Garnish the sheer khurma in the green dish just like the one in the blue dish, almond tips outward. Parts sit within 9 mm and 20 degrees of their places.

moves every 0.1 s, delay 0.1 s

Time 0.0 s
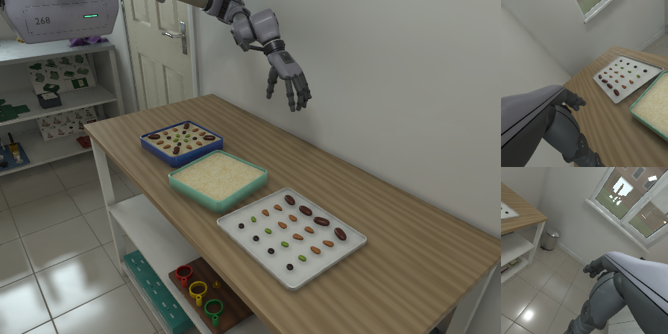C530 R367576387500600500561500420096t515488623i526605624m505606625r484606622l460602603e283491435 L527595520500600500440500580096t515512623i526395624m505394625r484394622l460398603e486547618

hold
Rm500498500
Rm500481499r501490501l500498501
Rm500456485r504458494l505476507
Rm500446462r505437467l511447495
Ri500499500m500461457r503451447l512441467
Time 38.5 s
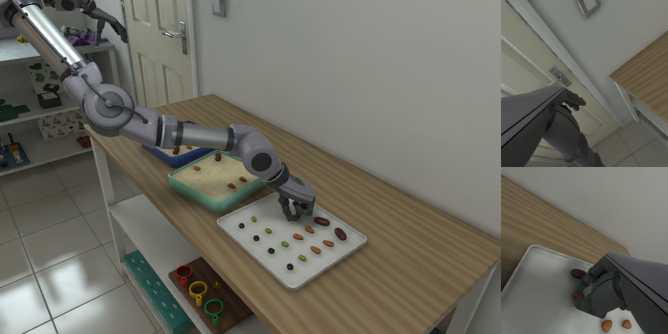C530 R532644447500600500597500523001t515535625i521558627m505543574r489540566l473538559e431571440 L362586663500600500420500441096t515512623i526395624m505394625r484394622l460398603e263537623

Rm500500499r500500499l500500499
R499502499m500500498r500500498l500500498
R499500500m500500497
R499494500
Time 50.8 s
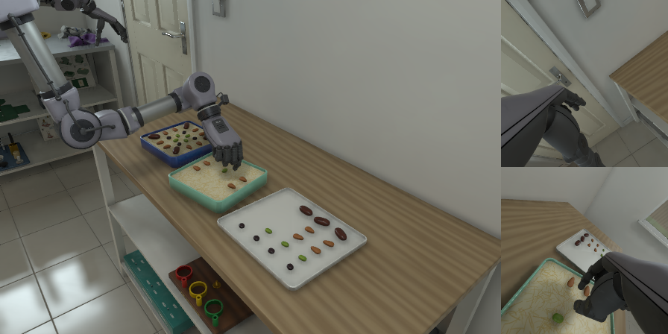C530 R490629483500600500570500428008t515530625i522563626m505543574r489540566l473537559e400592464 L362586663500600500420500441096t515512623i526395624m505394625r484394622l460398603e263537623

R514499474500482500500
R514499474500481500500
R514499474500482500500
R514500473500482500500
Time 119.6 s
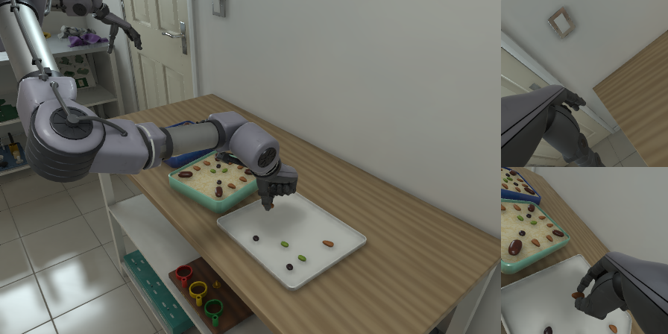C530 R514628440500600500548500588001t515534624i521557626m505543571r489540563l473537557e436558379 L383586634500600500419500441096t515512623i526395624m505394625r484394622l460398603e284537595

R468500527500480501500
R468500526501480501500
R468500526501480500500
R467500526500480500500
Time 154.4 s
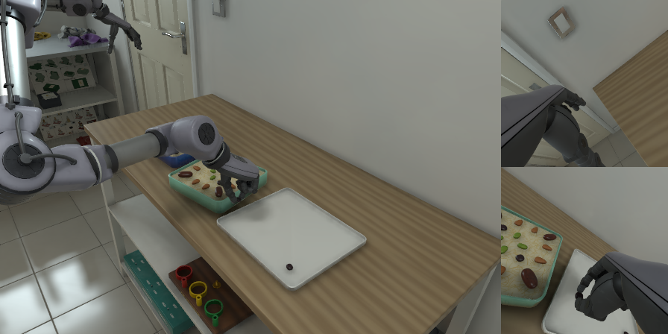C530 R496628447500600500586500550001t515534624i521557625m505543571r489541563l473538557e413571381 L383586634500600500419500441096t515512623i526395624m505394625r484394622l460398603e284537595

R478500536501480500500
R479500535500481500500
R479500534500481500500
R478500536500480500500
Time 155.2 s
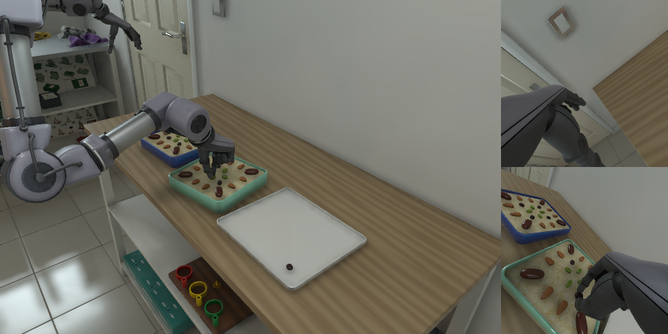C530 R478628476500600500547500588001t515534624i521557625m505543571r489541563l473538557e403590408 L383586634500600500419500441096t515512623i526395624m505394625r484394622l460398603e284537595

R483509528500485501500
R490506517500490501500
hold
hold
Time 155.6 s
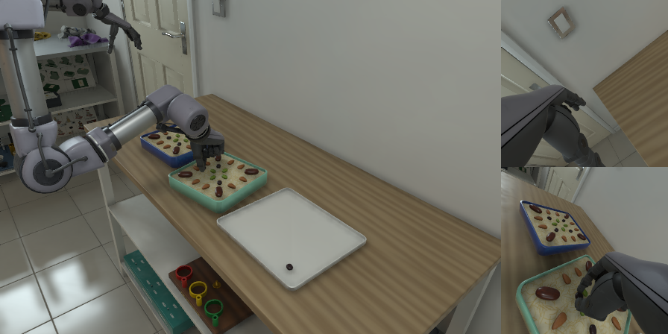C530 R471631488500600500528500596001t515534624i521557625m505543571r489541563l473538557e399594423 L383586635500600500419500441096t515512623i526395624m505394625r484394622l460398603e284537595

hold
R500506500
R500512500
R500514500
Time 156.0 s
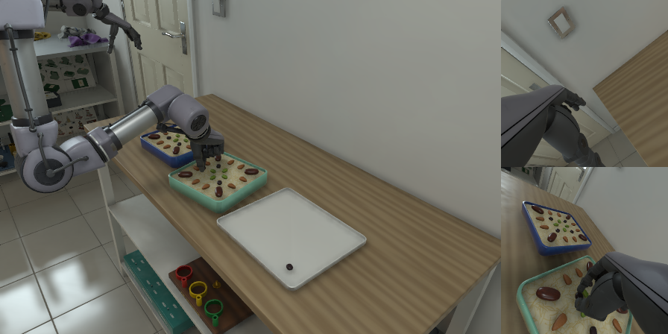C530 R471632488500600500527500596001t515534624i521557625m505543571r489541563l473538557e399594423 L383586634500600500419500441096t515512623i526395624m505394625r484394622l460398603e284537595

R500510500
R500506500t500501500i500499500
R500503500t500499500i500501500
hold
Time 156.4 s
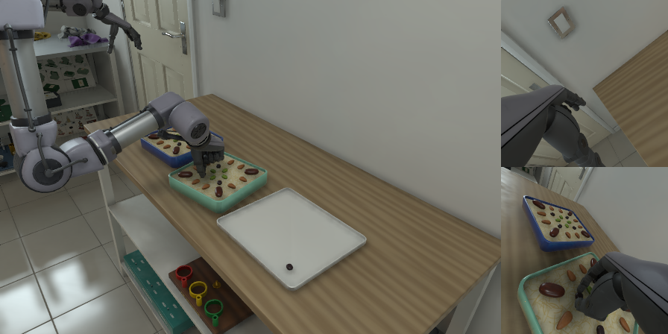C530 R471636488499600500527500596002t515533624i521557626m505543571r489541563l473538557e398594424 L383586634500600500419500441096t515512623i526395624m505394625r484394622l460398603e284537595

Rt500499500i500501500
Rt500498500i500502500
R500500500t500497500i500503500
Rt500498500i500504500m500500502r500500502l500499501
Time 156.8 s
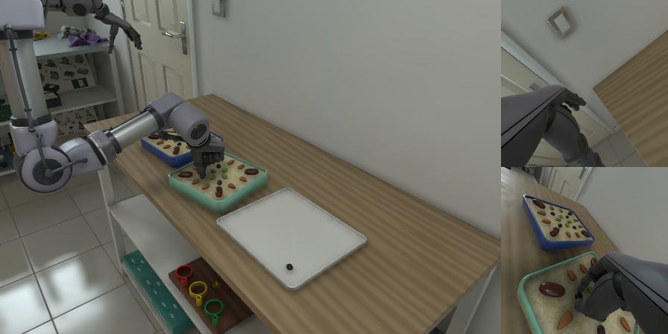C530 R471637488500600500527500596004t515532624i521558626m505543571r489541563l473538557e398594424 L383586634500600500419500441096t515512623i526395624m505394625r484394622l460398603e284537595

Rm500500503r500499502l500499502
Rr500499502
R500499500l500500502
R500493500m500500501r500500501
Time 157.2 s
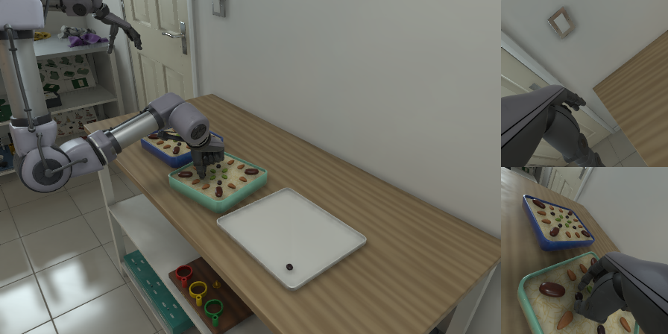C530 R471637488500600500527500596008t515530624i522562626m505543573r489540565l473538558e398594424 L383586634500600500419500441096t515512623i526395624m505394625r484394622l460398603e284537595

R502486497500501500500t500499500i500502500
R510482485500507499500
R519482470500513500500
R526487458500518500500
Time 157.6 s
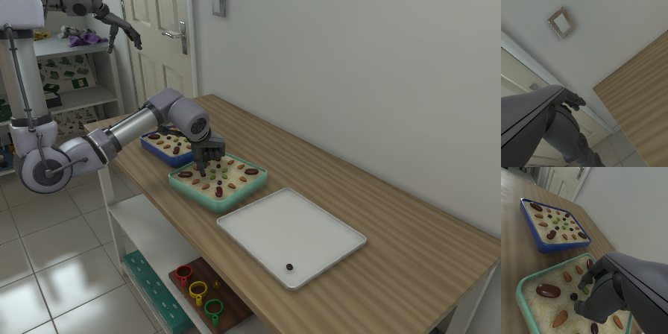C530 R473632486500600500530500595009t515529624i522564626m505543574r489540566l473538560e400593420 L383586635500600500419500441096t515512623i526395624m505394625r484394622l460398603e284537595

R531492453500520500500
R531497452500520500500
R532499451500520500500
R532500451500521499500
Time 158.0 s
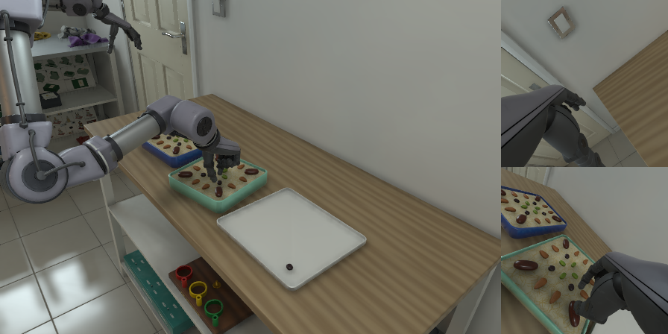C530 R484628467500600500555500584010t515529624i522564626m505543574r489540566l473538560e410583396 L383586634500600500419500441096t515512623i526395624m505394625r484394622l460398603e284537595

R532500451500521499500
R532500451500521500500
R531500453500520500500
R531501453500520499500
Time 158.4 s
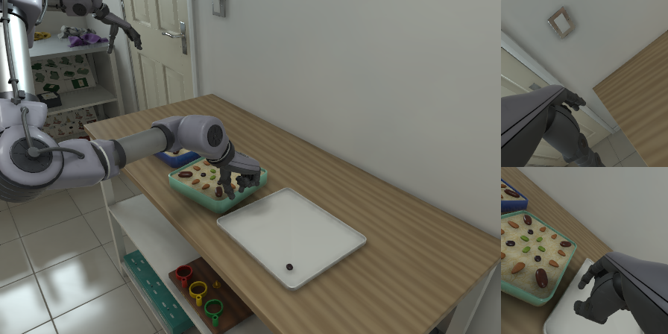C530 R497628447499600500577500564010t515529624i522564626m505543574r489540566l473538560e419566377 L383586634500600500419500441096t515512623i526395624m505394625r484394622l460398603e284537595

R531501452500520499500
R531501452500520500500
R532502452500521500500
R532504452500521500500
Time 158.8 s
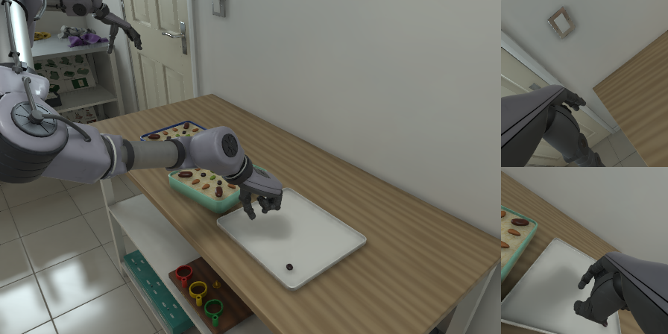C530 R510628427500600500592500540010t515529624i522564626m505543574r489540566l473538560e427551369 L383586634500600500419500441096t515512623i526395624m505394625r484394622l460398603e284537595

R530508453499520499500
R526512460499518499500
R519516470500515500500
R511512484500509500500
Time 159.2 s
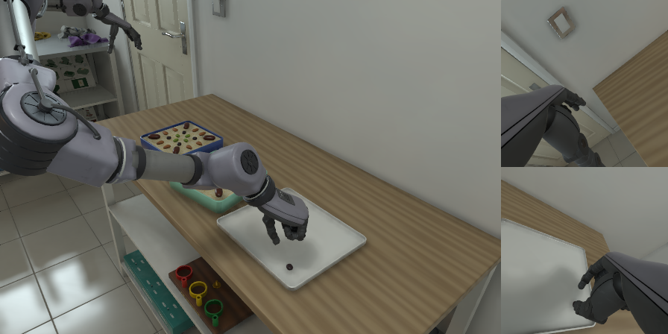C530 R523631408500600500599500513010t515529624i522564626m505543574r489540566l473538560e430551370 L383586634500600500419500441096t515512623i526395624m505394625r484394622l460398603e284537595

hold
R500502500
hold
hold
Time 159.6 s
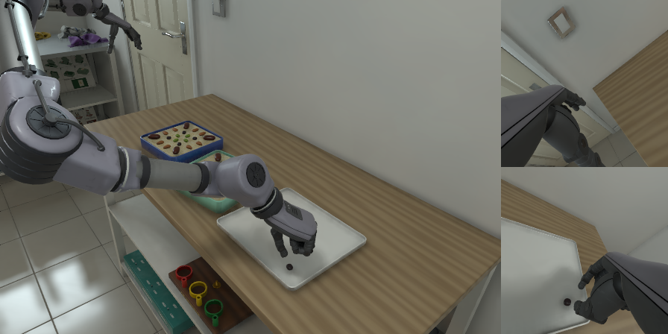C530 R525634404500600500600500506010t515529624i522564626m505543574r489540566l473538560e430555373 L383586634500600500419500441096t515512623i526395624m505394625r484394622l460398603e284537595

R499515502
R498528503500501500500
R497529504
R500516502t500501500i500498500
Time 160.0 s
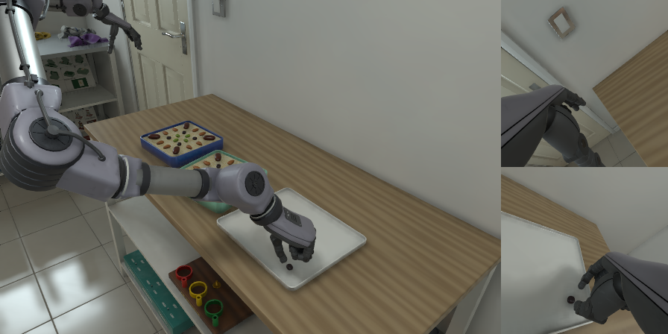C530 R525640404500600500600500505010t515529624i522564626m505543574r489540566l473538560e428562378 L383586634500600500419500441096t515512623i526395624m505394625r484394622l460398603e284537595

R501507500t500504500i499495500
R500503500
Rt500504500i499494500
Rt500503500i499494500
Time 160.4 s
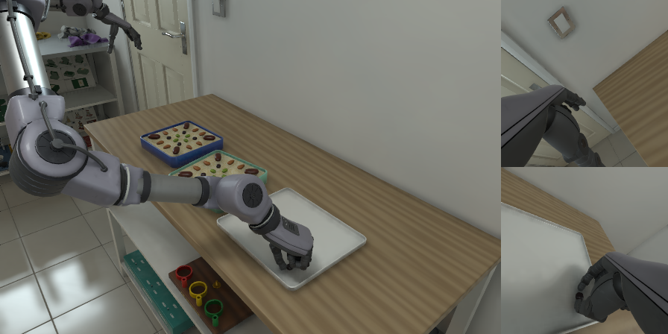C530 R525644405500600500600500505005t515532624i522560626m505543574r489540566l473538560e427567381 L383586634500600500419500441096t515512623i526395624m505394625r484394622l460398603e284537595

Rt500503501i499494500
Rt501500500i500497499
Rt501502499i500497498m500500499r500500499l500500499
Rm500500498r500500498l500500498
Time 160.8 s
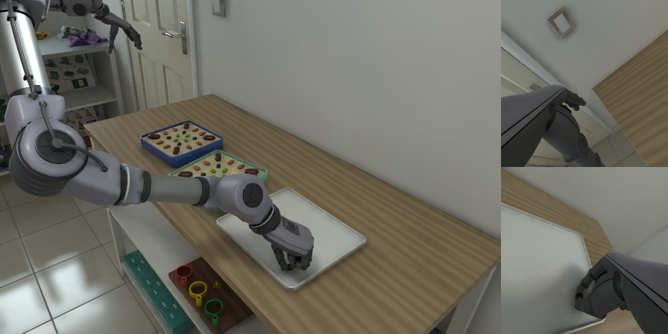C530 R525644405500600500600500505001t515533625i521556626m505543574r489540566l473538560e427567381 L383586634500600500419500441096t515512623i526395624m505394625r484394622l460398603e284537595

R500501500i500498499m500500497
R500499500t500502499r500500498l500500498
R500493500
R499485502500499500500
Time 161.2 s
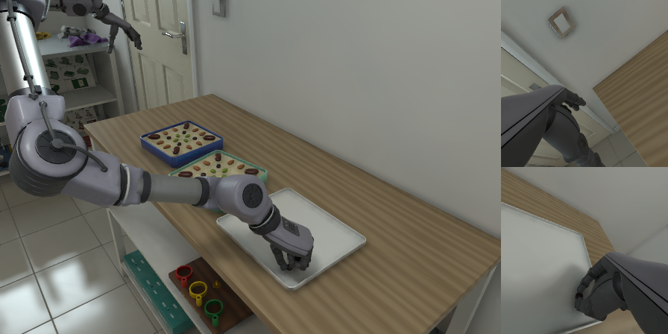C530 R525644405500600500600500505002t515533624i521556625m505543571r489540564l473538557e427566381 L383586634500600500419500441096t515512623i526395624m505394625r484394622l460398603e284537595

R497474510500493500500
R493467520500486500500
R488470533500482500500
R483477543500480500500
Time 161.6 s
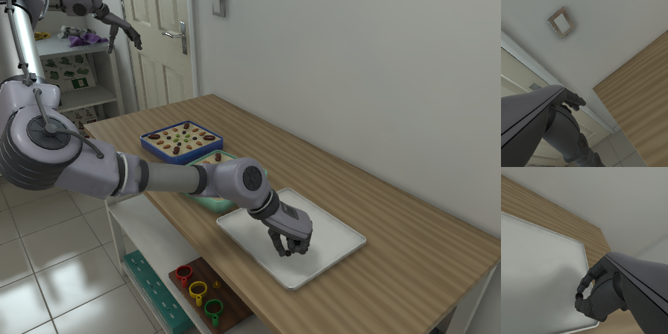C530 R523635409500600500599500514002t515533624i521556625m505543571r489540563l473538557e429557374 L383586634500600500419500441096t515512623i526395624m505394625r484394622l460398603e284537595

R481488548500480501500
R480493550501479501500
R481498551501480501500
R481499549500480500500
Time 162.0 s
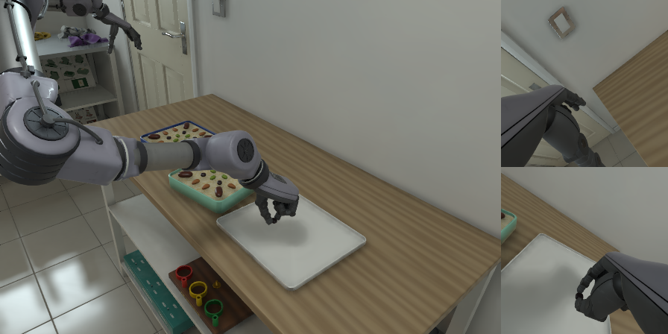C530 R516628428500600500591500542002t515533624i521556625m505543571r489540563l473538557e429556373 L383586634500600500419500441096t515512623i526395624m505394625r484394622l460398603e284537595

R481500551500479500500
R481500550501480500500
R481500551501480500500
R481500550500480500500
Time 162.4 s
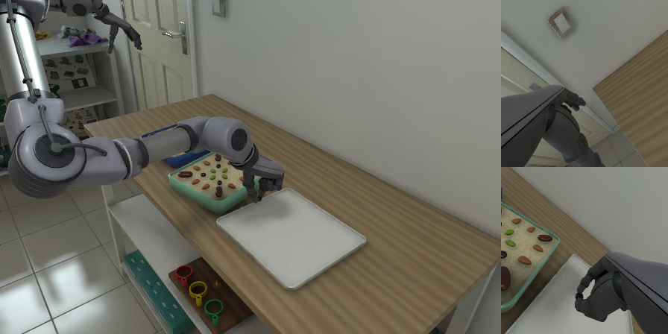C530 R508628448500600500575500566002t515533624i521556625m505543571r489540563l473538557e425570384 L383586634500600500419500441096t515512623i526395624m505394625r484394622l460398603e284537595

R481500551500479501500
R481500551500479501500
R481501551500480500500
R481504549500480500500
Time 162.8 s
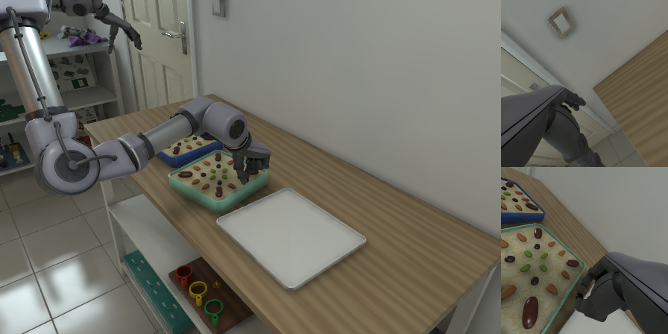C530 R501628469500600500553500585002t515533624i521556625m505543571r489540563l473538557e422584403 L383586634500600500419500441096t515512623i526395624m505394625r484394622l460398603e284537595

R483507543500482500500
R487508535500485500500
R493506520500492500500
hold
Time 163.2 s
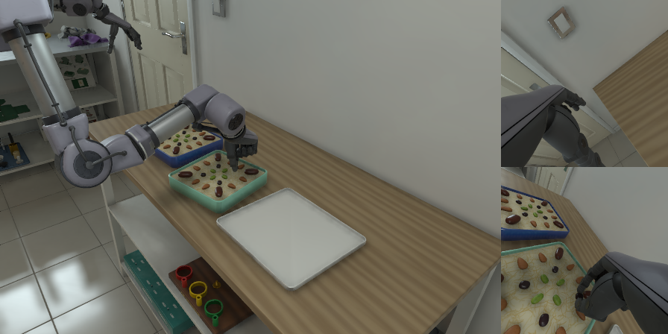C530 R494630488501600500530500596002t515533624i521556625m505543571r489540563l473538557e420591423 L383586634500600500419500441096t515512623i526395624m505394625r484394622l460398603e284537595

hold
hold
R500507500500500501500
R500513499
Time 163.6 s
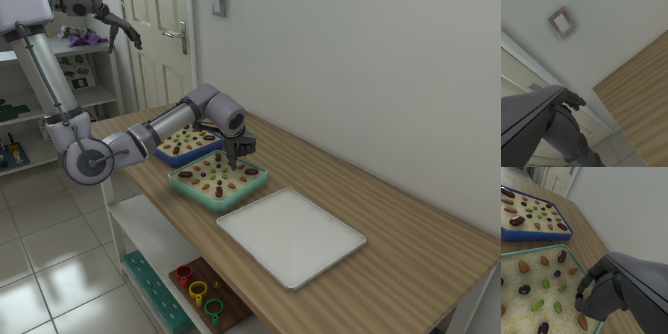C530 R493631489500600500527500596002t515533624i521556625m505543571r489540563l473538557e420592426 L383586634500600500419500441096t515512623i526395624m505394625r484394622l460398603e284537595

R500513500
R500510500i500499500
R500506500t500501500
R500503499t500499500i500500499
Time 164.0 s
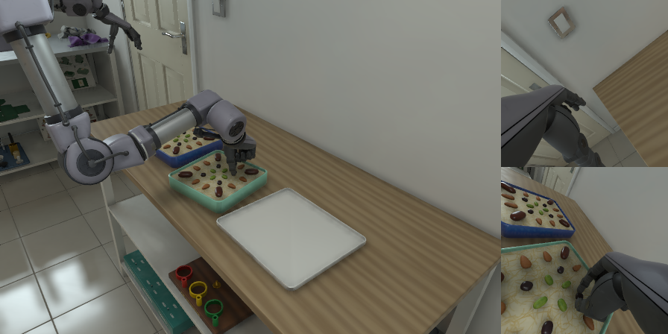C530 R493636489499600500527500596002t515533624i521556626m505543571r489540563l473538557e419592426 L383586634500600500419500441096t515512623i526395624m505394625r484394622l460398603e284537595

Ri500501500
Rt500499500
Rt500499500i500502500
Rt500497500i500505500m500500501r500500501l500500501
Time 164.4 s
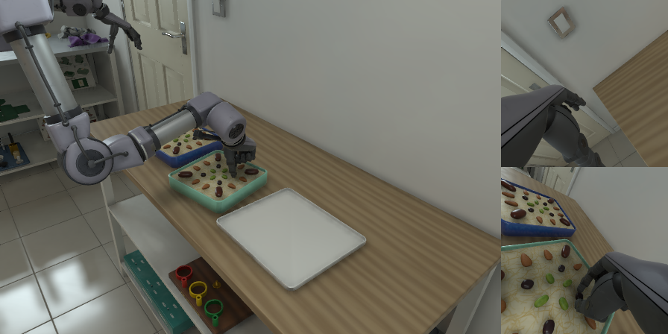C530 R493637489500600500527500596003t515532624i521558626m505543571r489540563l473538557e419592426 L383586634500600500419500441096t515512623i526395624m505394625r484394622l460398603e284537595

Rt500498500m500500502r500500502l500500502
Rm500500502r500500502
Rt500501500m500500502r500500502
R500499500l500500501
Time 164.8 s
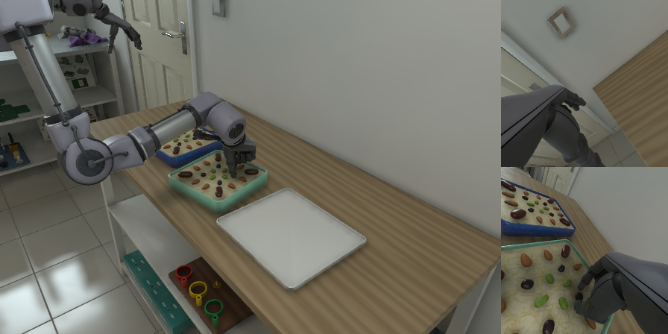C530 R493637489500600500527500596008t514530624i522562626m505543573r489540565l473538559e419592426 L383586634500600500419500441096t515512623i526395624m505394625r484394622l460398603e284537595

R500493500
R500484500
R502470497
R505459493t500498500i500502500
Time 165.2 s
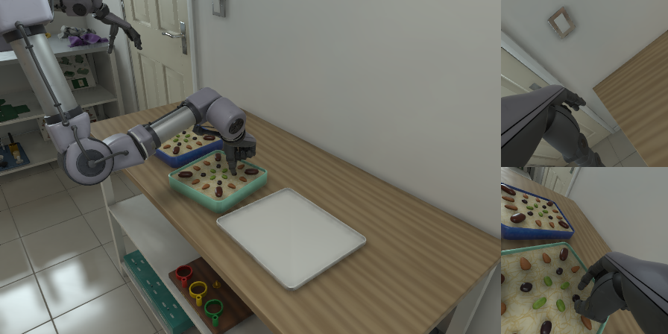C530 R493632489500600500527500596007t515531624i522562626m505543574r489540566l473538559e419592426 L383586634500600500419500441096t515512623i526395624m505394625r484394622l460398603e284537595

R508451487500499500500t500494500i500505500
R509451482t501491500i501508500
R513456474t500490500i501510500
R518464466t500489500i501511500
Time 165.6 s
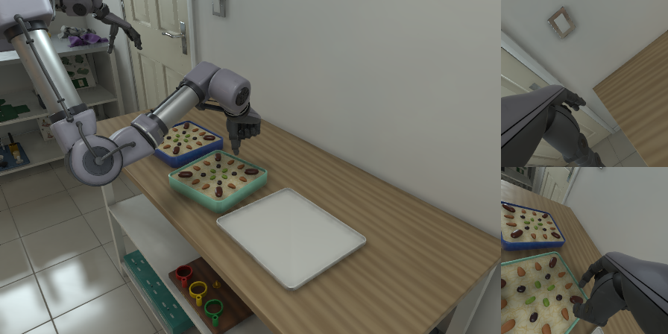C530 R496612483500600500526500596017t515524624i522569626m505543574r489540566l473538559e428587416 L383586634500600500419500441096t515512623i526395624m505394625r484394622l460398603e284537595

R523476458t500489500i501511500
R525490455t500489500i501511500
R523501459t500489500i501510500
R519505466
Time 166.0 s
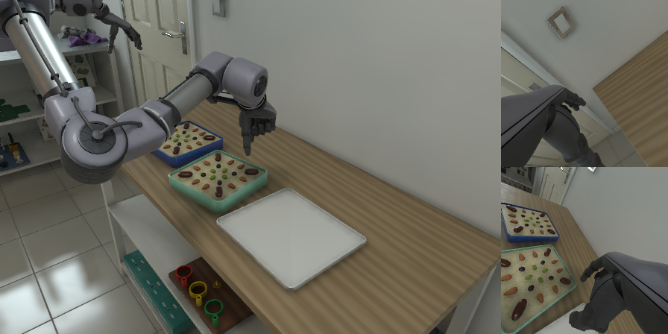C530 R506604466500600500526500596038t515510624i524583626m505543574r489540566l473538559e440568391 L383586634500600500419500441096t515512623i526395624m505394625r484394622l460398603e284537595

R510505481
hold
R500501500
hold
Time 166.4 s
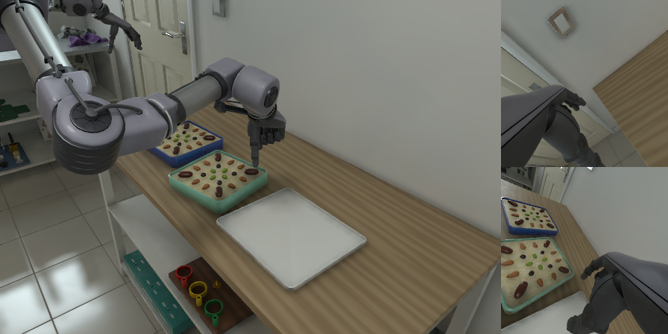C530 R509606459500600500526500596046t515504624i524588626m505543574r489540566l473538559e443557383 L383586634500600500419500441096t515512623i526395624m505394625r484394622l460398603e284537595

hold
hold
hold
hold
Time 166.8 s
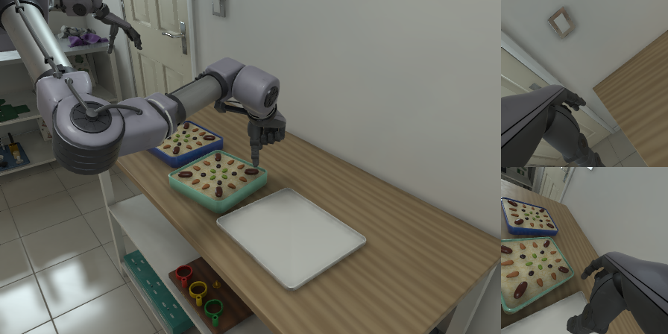C530 R509606459500600500526500596046t515504624i524588626m505543574r489540566l473538559e443558383 L383586634500600500419500441096t515512623i526395624m505394625r484394622l460398603e284537595

hold
hold
hold
hold
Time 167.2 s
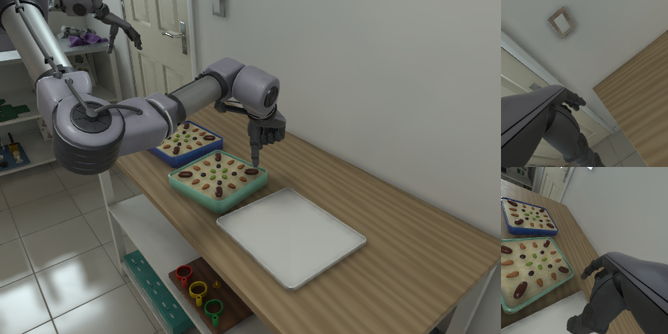C530 R509606459500600500526500596046t515504624i524588626m505543574r489540566l473538559e443558383 L383586634500600500419500441096t515512623i526395624m505394625r484394622l460398603e284537595

done
